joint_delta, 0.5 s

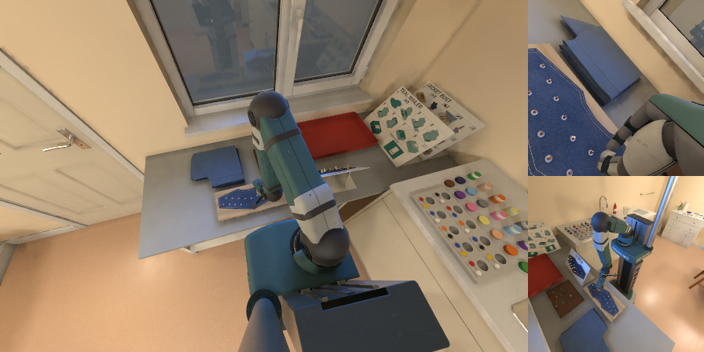R joints -16 56 139 -52 0, 399 113 81, 0 0 -100, 96 28 0, 2, tips 15 34 125, 16 59 125, 7 43 68. Torso joints 778. Base. Camera 6 161 933, 50 -9 -86, -19 -98 0

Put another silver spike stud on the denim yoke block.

R468528519453504498t501505499i501495499m500500500 B500500500
